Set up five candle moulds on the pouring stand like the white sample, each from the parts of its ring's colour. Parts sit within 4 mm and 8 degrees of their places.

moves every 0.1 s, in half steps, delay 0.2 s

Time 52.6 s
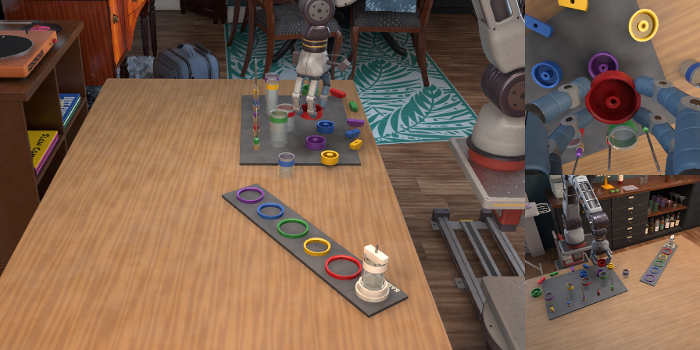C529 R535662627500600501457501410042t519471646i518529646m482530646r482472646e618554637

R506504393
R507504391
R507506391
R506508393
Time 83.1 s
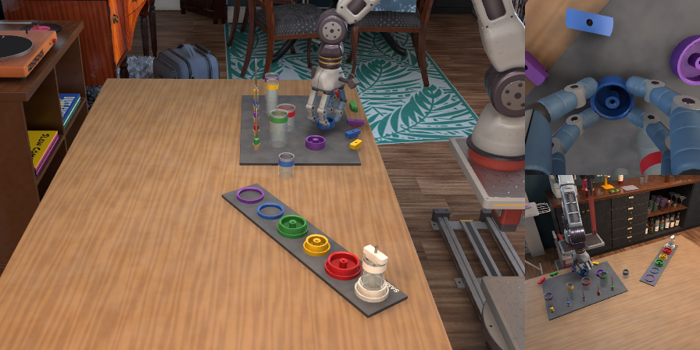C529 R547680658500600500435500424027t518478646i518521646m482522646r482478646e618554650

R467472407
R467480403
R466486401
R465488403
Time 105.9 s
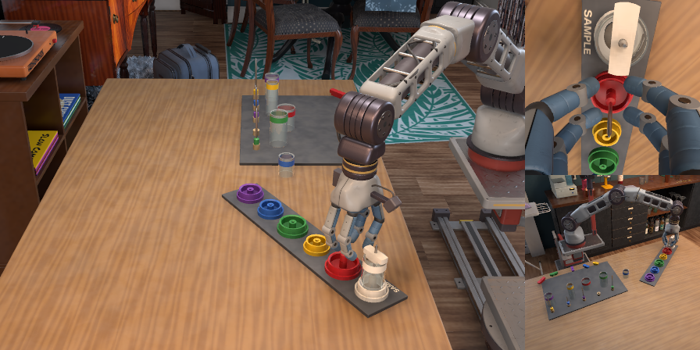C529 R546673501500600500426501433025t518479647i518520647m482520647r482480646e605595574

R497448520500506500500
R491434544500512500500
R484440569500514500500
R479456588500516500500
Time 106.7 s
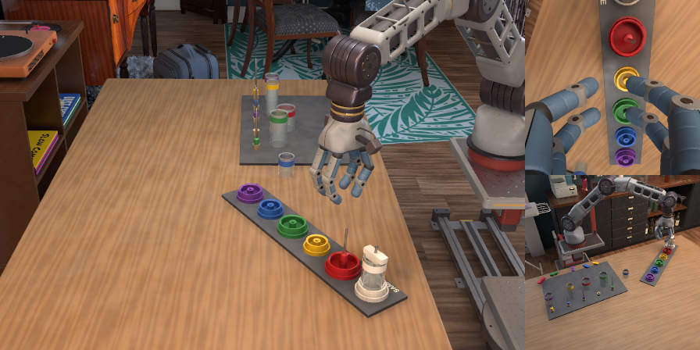C529 R541655523500600500416500446027t518479647i518522647m482522647r482479646e607579588

R476486601502526501500
R476486601502526501500
R476490601501526498500
R476490601500528500500
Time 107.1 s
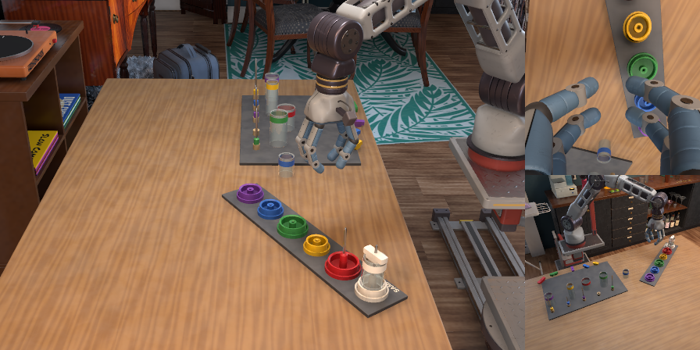C529 R536652545500600500407500463027t518479647i518522647m482522647r482479646e608569601

R476492598500530500500
R476492598500530500500
R476494598502530501500
R477494597503530500500
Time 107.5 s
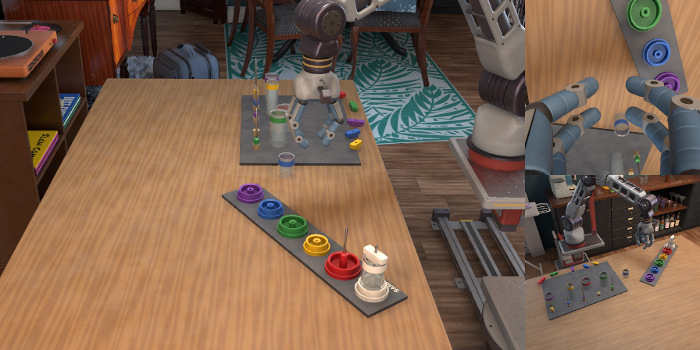C529 R531650567500600499401500484027t518479647i518522647m482522647r482479646e610563613

R477494597501530498500
R476494598500530500500
R477494597502530501500
R478498595502530501500
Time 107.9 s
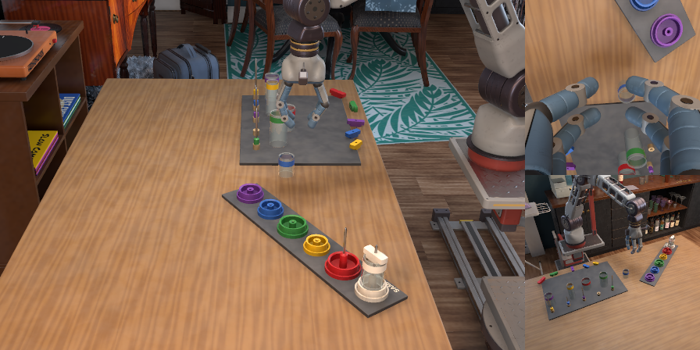C529 R525648591500600500400500509027t518479647i518522647m482522647r482479646e610559624

R477498597500530500500
R477496597500532500500
R477496597500532500500
R477496597502530501500
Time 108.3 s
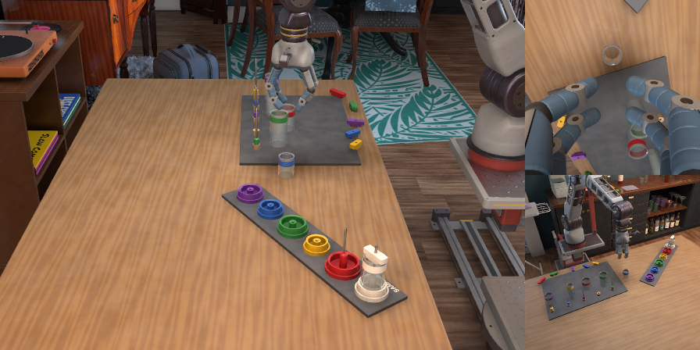C529 R520648610500600500404500529027t518479647i518522647m482522647r482479646e609559631

R477498597502530501500
R477500597500530500500
R476500598500530500500
R476500598501530498500
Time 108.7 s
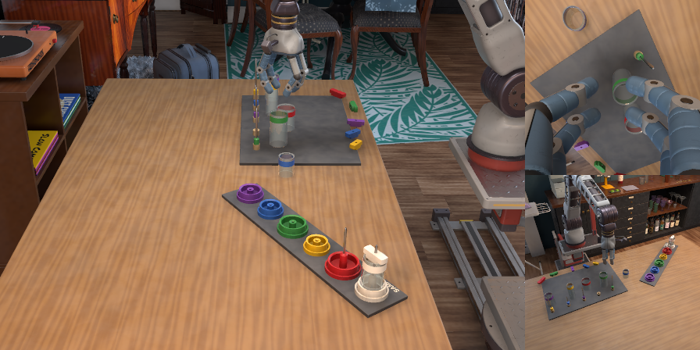C529 R516647631500600500414500551027t518479647i518522647m482522647r482479646e607559638

R476500598503530500500
R476500598502528501500
R476500601500528500500
R475502603500528500500
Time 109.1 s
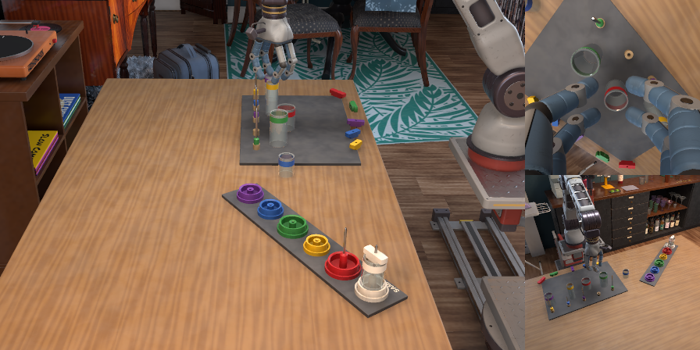C529 R510647652500600500427500569027t518479647i518522647m482522647r482479646e603562647

R476504601502526501500
R476502601502526501500
R475504603500524500500
R475508603500522500500
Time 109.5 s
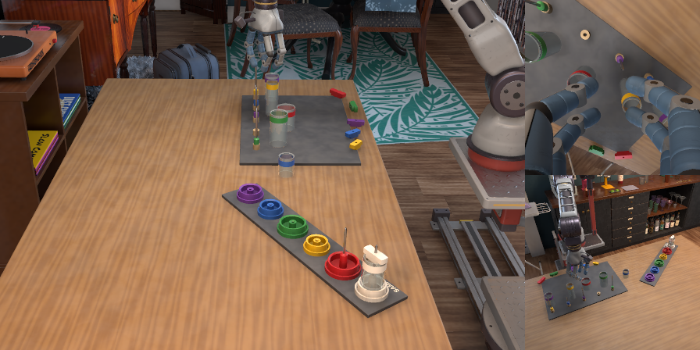C529 R505647674500600500443500582027t518479647i518522647m482522647r482479646e597566656

R475508603502520501500
R475510603502520501500
R477516599500518500500
R479524588500516500500
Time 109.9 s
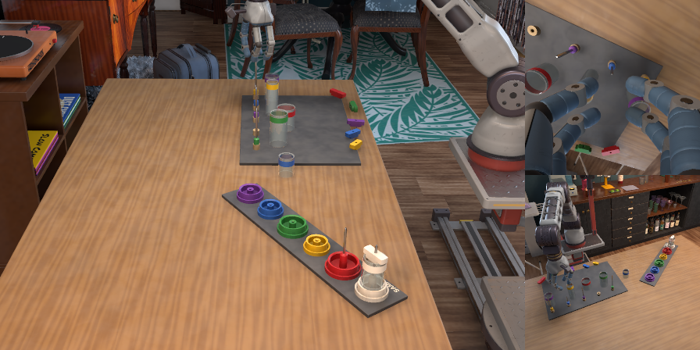C529 R499649700500600500459500591027t518479647i518522647m482522647r482479646e589577670

R484546559502510501500
R492568527502504501500
R498576509
R500570503
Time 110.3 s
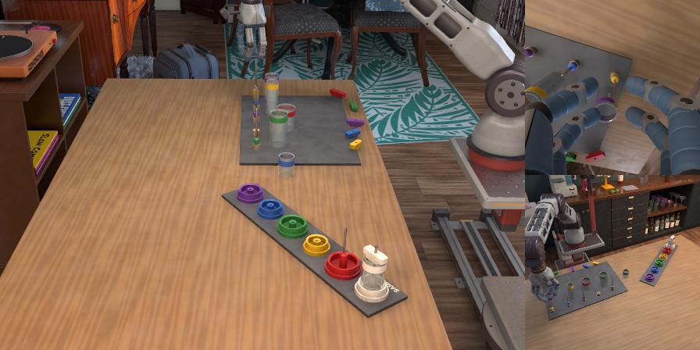C529 R496657713500600499466500594027t518479647i518522647m482522647r482479646e584586677

R500550500
R498530499
hold
R501504498
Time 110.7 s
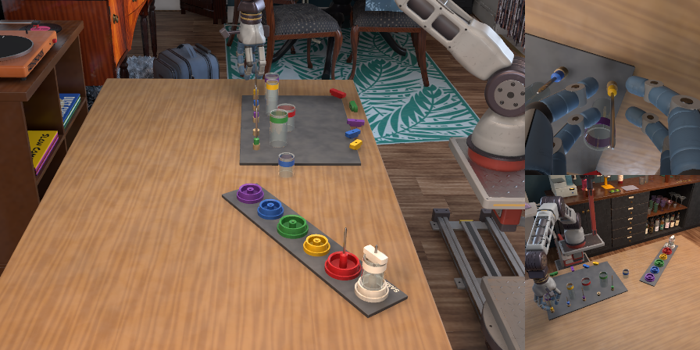C529 R496670713500600500467500594027t518479647i518522647m482522647r482479646e582588678

hold
R500500500
Rt500503500i500497500m500498500r500501500
R500504500t500506500i500494500m500495500r500505500
R498510499m500495500
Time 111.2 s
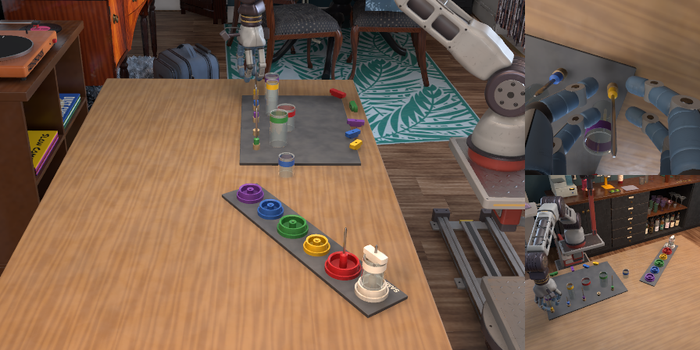C529 R496671713500600500467500594027t518479647i518522647m482522647r482479646e582588678

R498512499t500506500i500494500m500494500r500505500
R498512499t500506500i500494500m500494500r500505500
R498512499t500506500i500494500m500494500r500505500
R498512499t500506500i500494500m500494500r500505500
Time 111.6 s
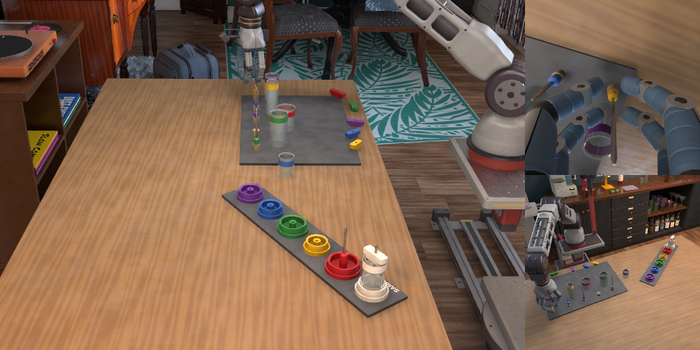C529 R495672713500600500467500594015t518485647i518516647m482517647r482483647e581589678

R499506502t500506500i500494499m500494500r500505500
Rt500505500i500493499m500494500r500505500
Rm500494500r500505500
Rt500502499i500498499m500497499r500502499
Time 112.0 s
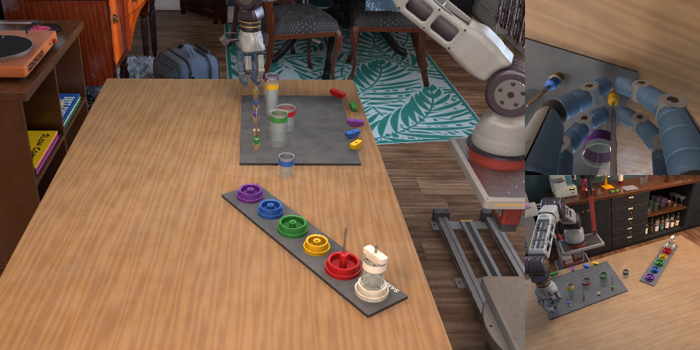C529 R495674713500600500467500594000t518493647i518508647m482509647r482489647e581590678

Rt500505497i500495497m500494496r500505497
Rm500494496
Rt500504498m500495497
Rm500495498
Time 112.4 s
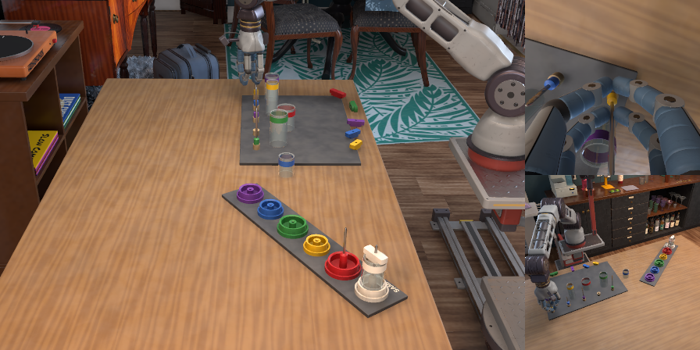C529 R495674713500600500467500594000t518495647i518507647m482507647r482490647e581590678

R500498500
R500490500
R501478498
R501458498
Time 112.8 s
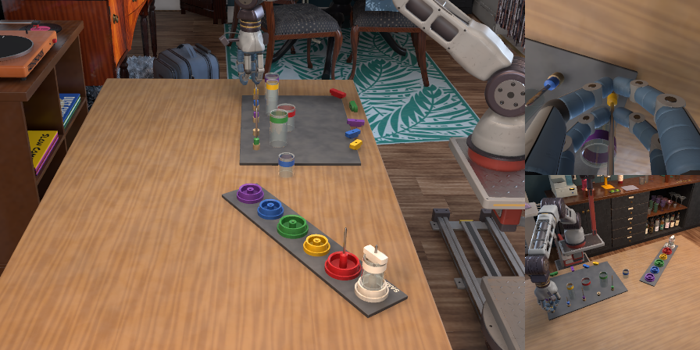C529 R495674713500600500467500594000t518495646i518507646m482508646r482490646e581590678

R501440496
R504422482t500503498
R506410464
R510414442
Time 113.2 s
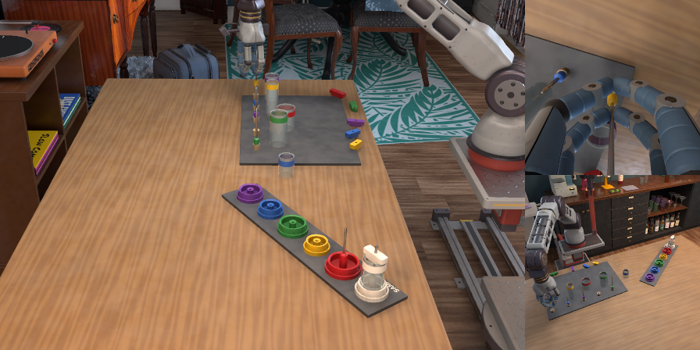C529 R495664712499600500467500594000t518495646i518507646m482508646r482490646e583586676

R513428423t500503499i500496498
R517446408
R517460401
R518472397
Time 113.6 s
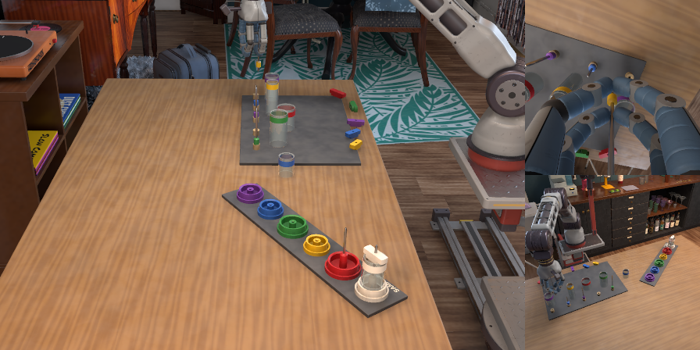C529 R497648701499600500467500594000t518495646i518507646m482508646r482490646e587579670

R518480394
R519486392
R519490392t500502498
R519496392
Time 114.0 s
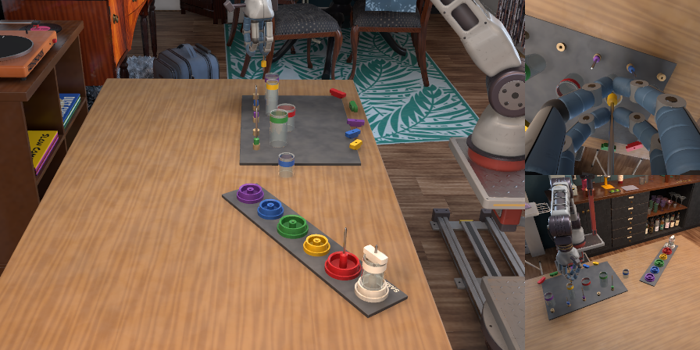C529 R501641679499600500467500594000t518495646i518507646m482508646r482490646e594570659

R519500392
R519502392
R517504391t500503499
R519504392500500500500
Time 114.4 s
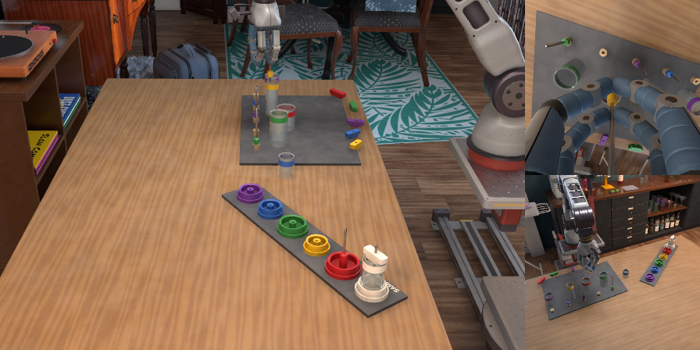C529 R506640652500600500467500594000t518494646i518507646m482508646r482490646e600563646

R518506394
R518508394
R517510391i500497499
R519512392
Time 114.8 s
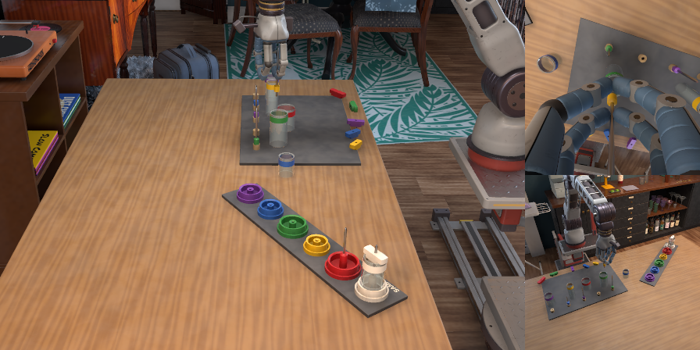C529 R509641632500600501467499594000t518494646i518507646m482508646r482490646e603562639

R518514394
R518514394499500502500
R519514392
R519516392t500502499
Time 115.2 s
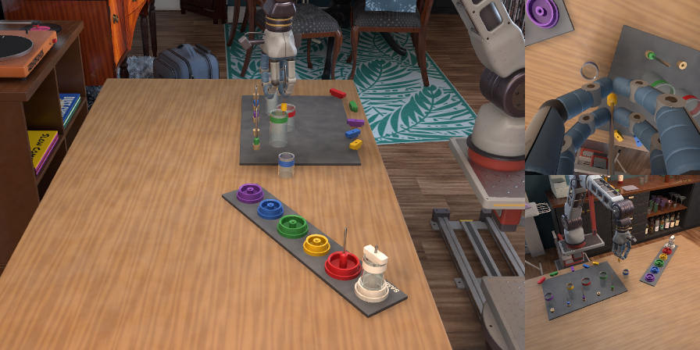C529 R514644605500600501467499594000t518494646i518507646m482508646r482490646e604562628

R518518394
R518518394
R518516394
R518520394
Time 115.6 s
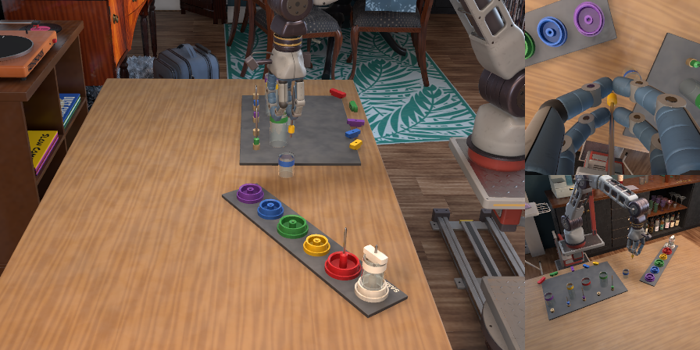C529 R517647585499600501467499594000t518494646i518507646m482508646r482490646e604564620

R518520394
R518522394
R518522394
R518524394
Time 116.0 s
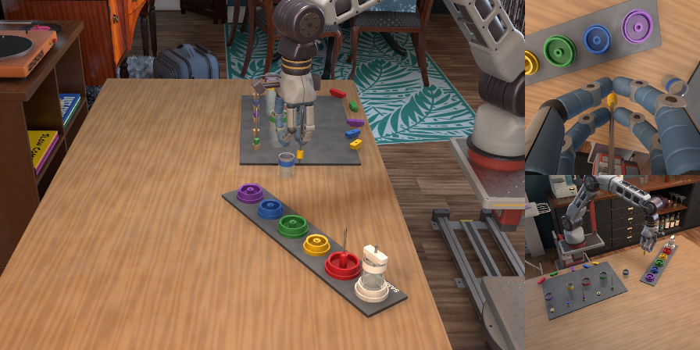C529 R521651562499600501467499594000t518494646i518507646m482508646r482490646e602570609

R518526397
R518528397
R517530401
R513534419
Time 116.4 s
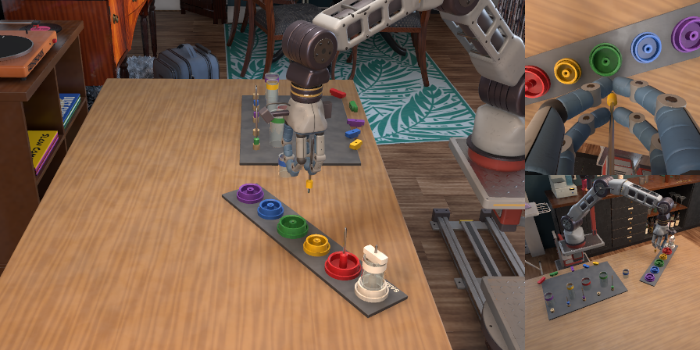C529 R525656539499600501467499594000t518494646i518507646m482508646r482490646e599579596

R510538442t500503499
R505534468
R500526490
R500512500
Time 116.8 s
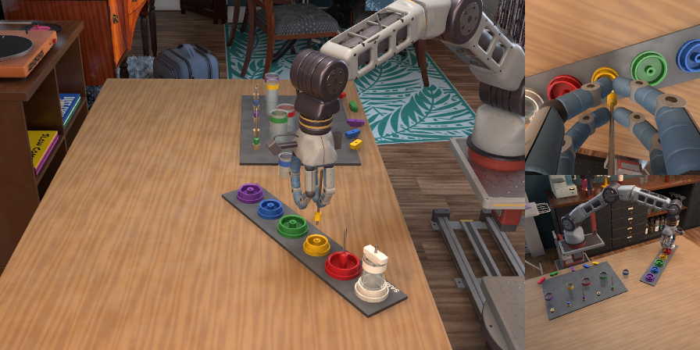C529 R528665520499600501467498594000t518494646i518507646m482508646r482490646e597591584

hold
hold
R499500502
hold
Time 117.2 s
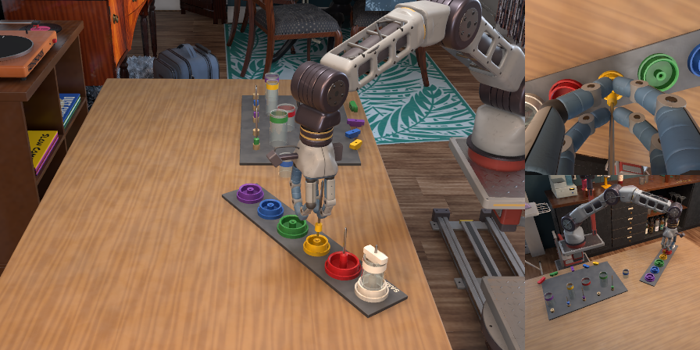C529 R528667520499600501467499594000t518494646i518507646m482508646r482490646e597591584

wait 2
R500502500
R498506499
R498510499498500499500t500502499
R498512499
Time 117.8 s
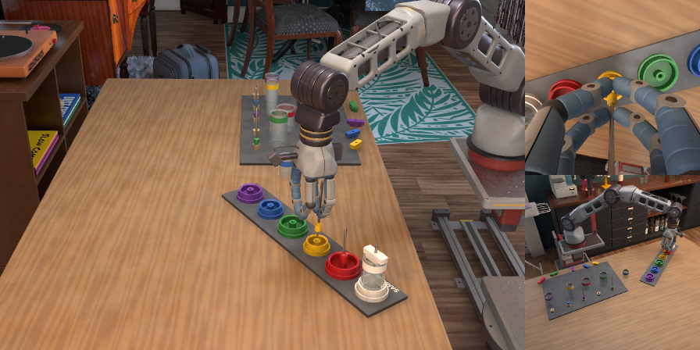C529 R528667520499600501467499594000t518494646i518507646m482508646r482490646e597591584

R500512500500500497500
R500510500
R500510500
R500510500
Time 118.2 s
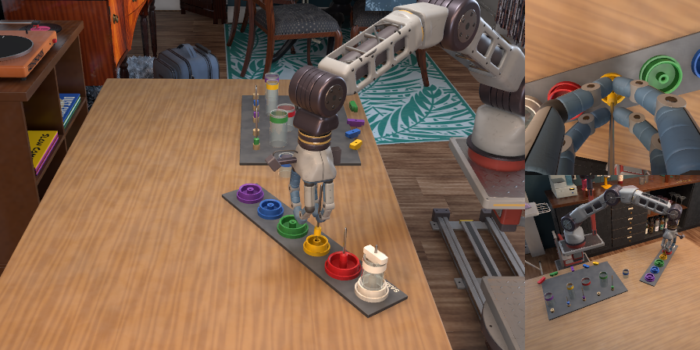C529 R528670520500600500467500594000t518494646i518507646m482508646r482490646e596592584

R500510500
R500510500
R500508500
hold
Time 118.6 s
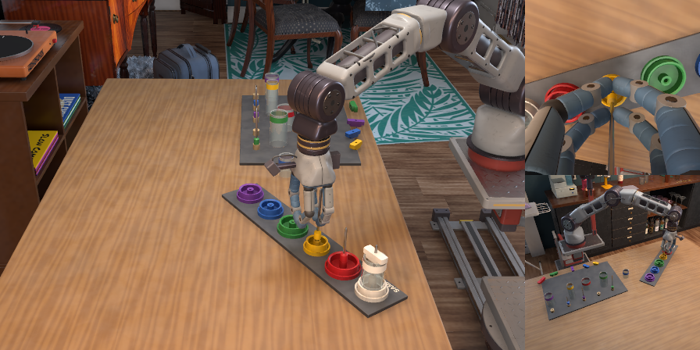C529 R528672520501600500467500594000t518494646i518507646m482508646r482490646e596593583

hold
hold
hold
hold
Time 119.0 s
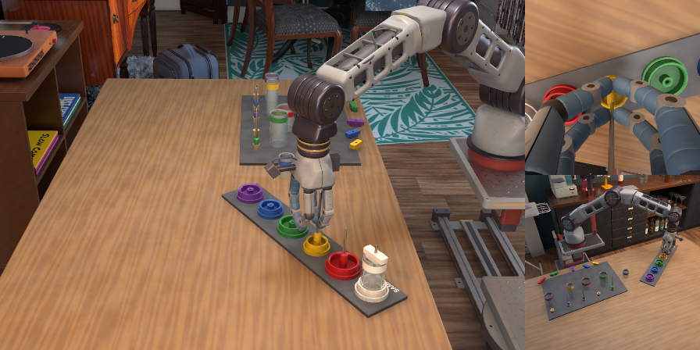C529 R528673520501600500467500594000t518494646i518507646m482508646r482490646e596593583

hold
hold
Rt500501499i500498499m500496498r500504499
R500498500t500494500i500504500m500503500r500498500
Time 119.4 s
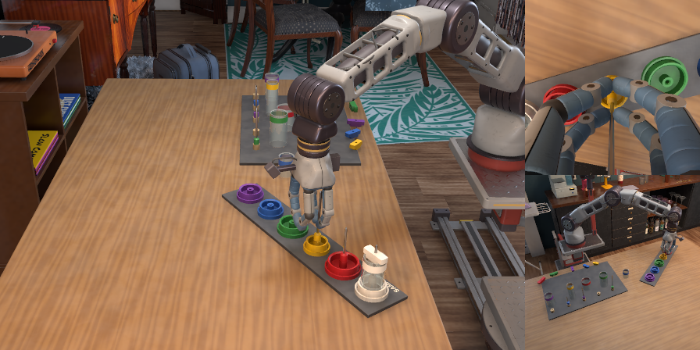C529 R528673520501600500467500594000t518494646i518507646m482508646r482490646e596593583

Rt500486500i500512500m500511500r500491500
R500496500t500484501i500515501m500513500r500489500
R500496500t500489501
R500494500
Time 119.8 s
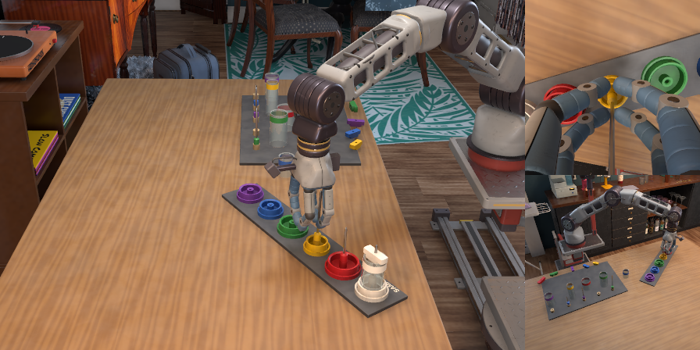C529 R528673520501600500467500594006t518488646i518511646m482511646r482488646e596593583

R500482500t500499500i500502500
R500462500
R500434500t500501500i500499500
R499416502
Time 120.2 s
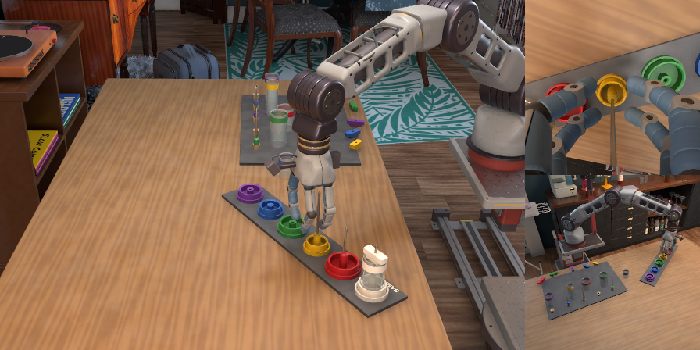C529 R528671520501600500467500594029t518477647i518522647m482521646r482479646e596593584

R498418512
R493434528
R483454560
R475472590
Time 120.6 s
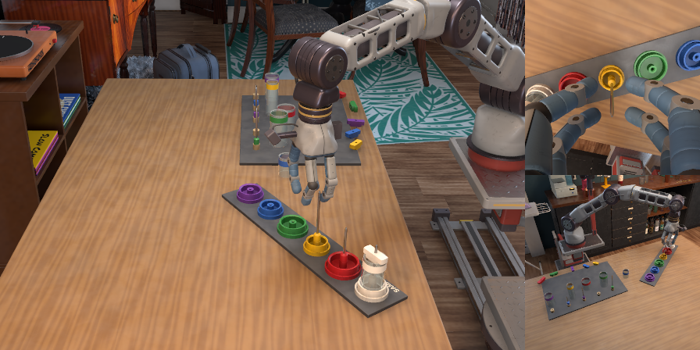C529 R528653521501600500466500594027t518478647i518521647m482521646r482479646e597589586

R472480603
R472484603
R471488604
R471488604
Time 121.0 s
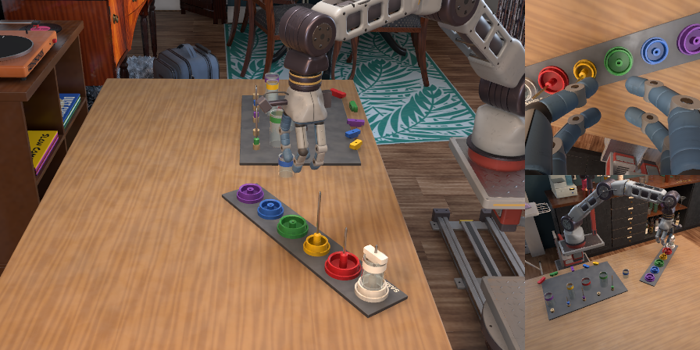C529 R523647537501600500467500594027t518478647i518521647m482521646r482479646e598581595

R471490604
R471492604
R471494604502500501500
R471494604
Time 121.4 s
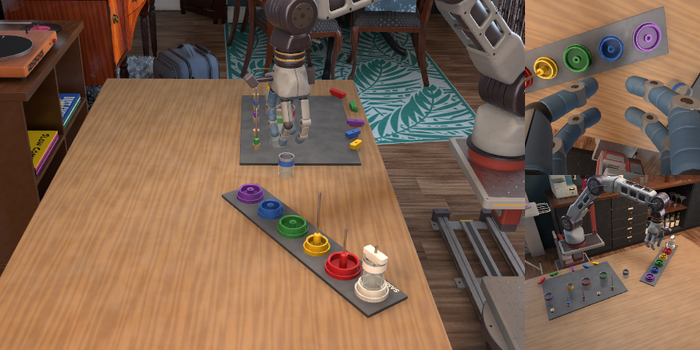C529 R517644560501600500467501594027t518478647i518521647m482521646r482479646e598573608

R471498604
R469500606
R471504607
R471506604
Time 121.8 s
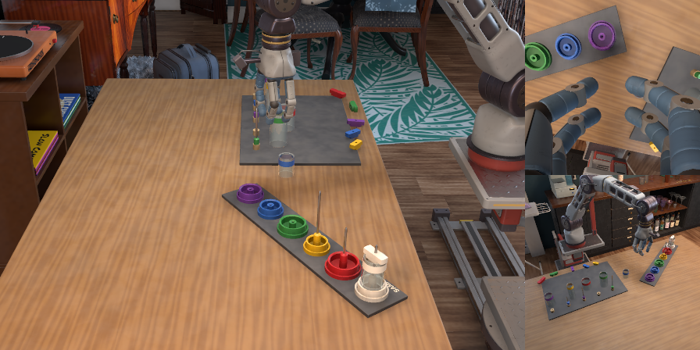C529 R510643583500600500467500594027t518478647i518521647m482521646r482479646e598569619

R472512603
R472520603
R472530600
R472542593
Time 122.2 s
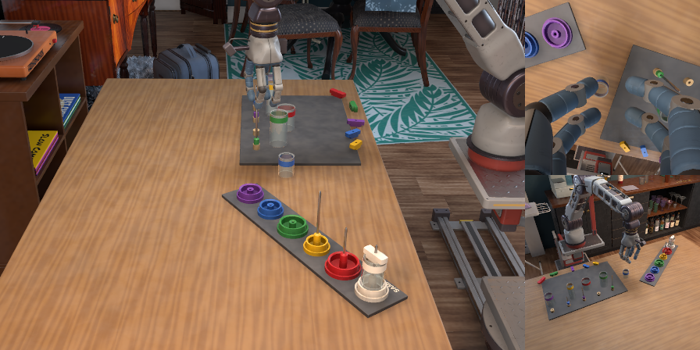C529 R504645606500600500467500594027t518478647i518521647m482521646r482479646e595569628

R477566574
R485582552
R492584527
R497572510
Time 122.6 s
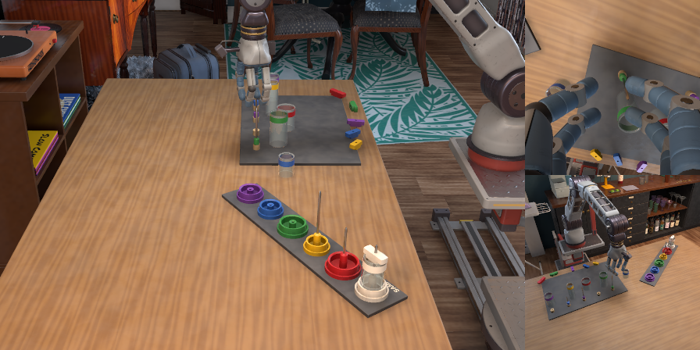C529 R498655626500600500467500594027t518478647i518521647m482521646r482479646e591572637

R500552500
R501530498
R501512498
hold
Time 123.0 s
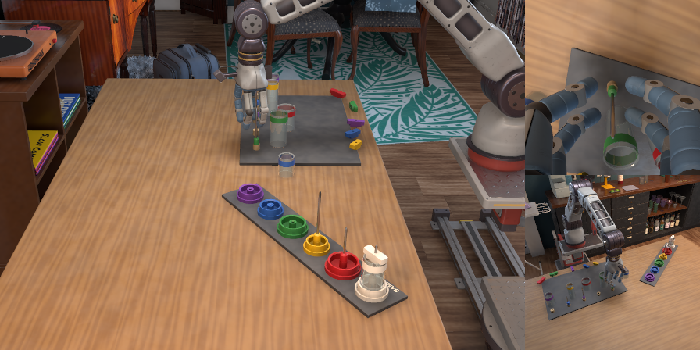C529 R497671629500600500467500594027t518478647i518521647m482521646r482479646e586576638

hold
hold
R500502500t500504500i500496500m500497500r500503500
R497506500t500505500i500494500m500496500r500505500
R496510499t500506500m500496500
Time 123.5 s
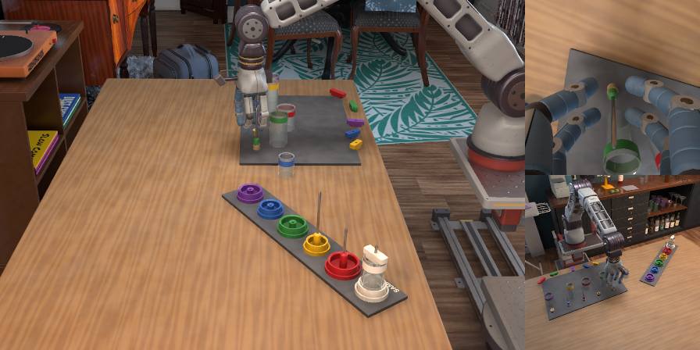C529 R497672629500600500467500594026t518478647i518521647m482521646r482479646e586576638

R498512499t500505500i500494500m500495500r500505500
R498512499t500505500i500494500m500495500r500505500
R500512500t500505500i500494500r500505500
R500510500t500505500i500494500m500495500r500505500
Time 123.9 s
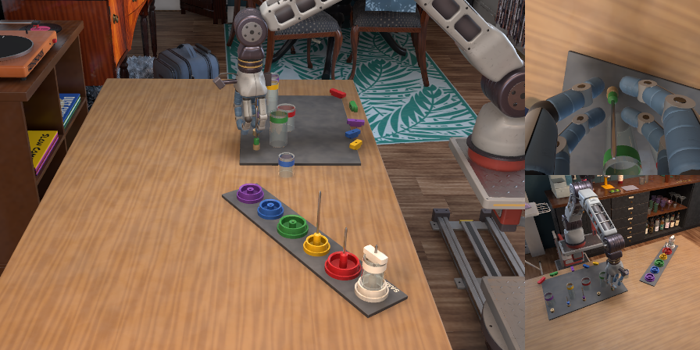C529 R497674629500600500467500594011t518486647i518513647m482515646r482485647e585577637

Rt500505500i500494500m500495500r500505500
Rt500505500i500494500m500495500r500505500
Rt500505500m500495500r500505500
Rt500502500i500498499m500499500r500501500
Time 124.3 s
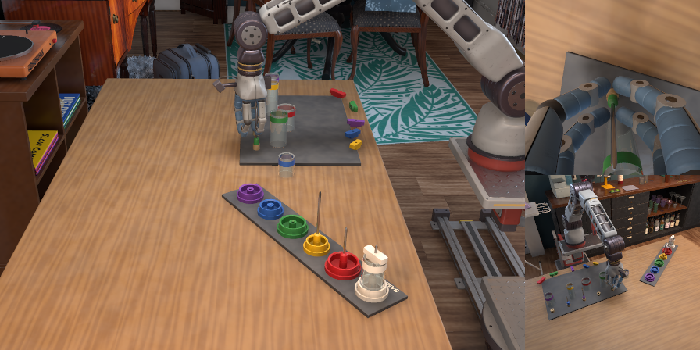C529 R497676629500600500467500594000t518492647i518508647m482511647r482490647e585577637

Rt500504498i500493497m500495498r500505498
Rr500505497
Rt500505498i500492497m500493498r500507498
Rr500506498
Rm500494498
